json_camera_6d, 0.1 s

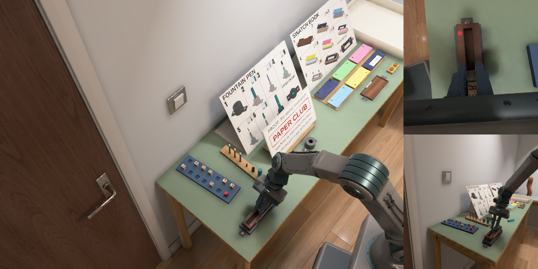R 214 271 1411, -29 78 56, -73 -56 40, 13. Base. Camera 1389, -7 -58 -81
{"arm": {"position": [0.214, 0.271, 1.411], "rotation": [-0.621, 0.287, -0.729, -0.727, -0.557, 0.400], "gripper": 0.013}, "base": [0.000, 0.000, 0.000]}

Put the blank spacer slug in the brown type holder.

{"arm": {"position": [0.214, 0.271, 1.415], "rotation": [-0.638, 0.274, -0.719, -0.724, -0.530, 0.441], "gripper": 0.000}, "base": [0.000, 0.000, 0.000]}
